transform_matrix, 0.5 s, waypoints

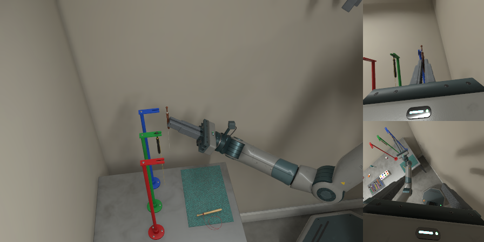R 384 30 677, 31 27 -91, 6 -96 -26, 128. L 742 488 335, 71 50 49, 59 -80 -4, 8. Camera 166 1106 1137, 47 -55 -69, -78 -62 -4
right matrix: 0.947 0.062 0.314 0.384 -0.026 -0.963 0.269 0.030 0.319 -0.263 -0.910 0.677; gripper: 0.128
left matrix: -0.374 0.594 0.712 0.742 -0.325 -0.803 0.499 0.488 0.869 -0.044 0.493 0.335; gripper: 0.008

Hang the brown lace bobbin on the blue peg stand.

right matrix: 0.947 0.063 0.315 0.384 -0.026 -0.962 0.270 0.030 0.320 -0.264 -0.910 0.677
left matrix: -0.390 0.631 0.670 0.754 -0.319 -0.776 0.545 0.502 0.864 -0.001 0.504 0.341; gripper: 0.000
